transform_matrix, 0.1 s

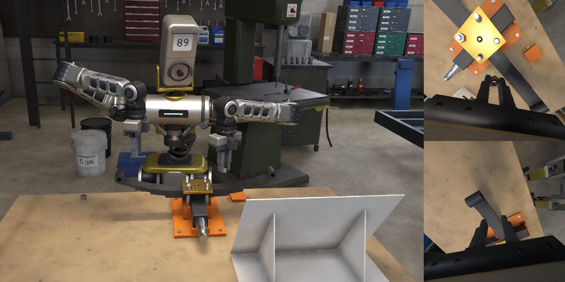R 395 -107 233, 0 0 -100, -99 16 0, 30. L 423 188 195, 0 0 -100, -65 76 0, 18. Base. Camera 1661 92 720, -94 4 -33, 3 100 3
right matrix: -0.158 -0.987 0.001 0.395 -0.987 0.158 -0.002 -0.107 0.002 -0.001 -1.000 0.233; gripper: 0.030
left matrix: -0.756 -0.655 0.004 0.423 -0.655 0.756 0.000 0.188 -0.003 -0.002 -1.000 0.195; gripper: 0.018
base: 0.000 0.000 0.000

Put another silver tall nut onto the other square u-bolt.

left matrix: -0.502 -0.865 -0.002 0.397 -0.865 0.502 -0.005 0.157 0.005 -0.001 -1.000 0.212; gripper: 0.000
